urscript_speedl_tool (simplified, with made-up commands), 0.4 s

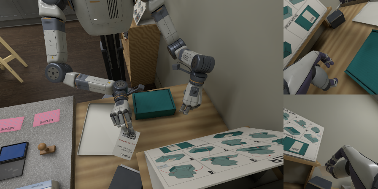R -36 559 228, 30 42 -86, -15 -86 -48, 0, tips 14 40 124, 23 47 125, 6 55 123, -10 43 56, -22 42 51. L 215 621 387, 1 99 13, 24 -13 96, 42, tips 15 -19 124, 24 -75 125, 6 -75 125, -10 -40 66, -22 -40 59. Base. Camera 747, 1 81 59, 100 -2 0

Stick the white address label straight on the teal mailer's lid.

right: speedl(in_tool([0.106, -0.099, -0.125, 0.06, 0.33, -0.17]), a=5)
right: rq_move(255)
right: set_thumb([-0.001, -0.008, 0.003])
right: set_index([0.002, 0.008, 0.003])
right: set_middle([0.000, 0.000, 0.000])
right: set_ring([0.000, 0.000, 0.000])
right: set_little([0.000, 0.000, 0.000])
left: speedl(in_tool([0.030, 0.013, 0.004, 0.08, -0.06, 0.71]), a=5)
left: rq_move(145)
left: set_thumb([0.000, 0.000, 0.000])
left: set_index([0.000, 0.000, 0.000])
left: set_middle([0.000, 0.000, 0.000])
left: set_ring([0.000, 0.000, 0.000])
left: set_little([0.000, 0.000, 0.000])
set_base([0.000, 0.000, 0.000])
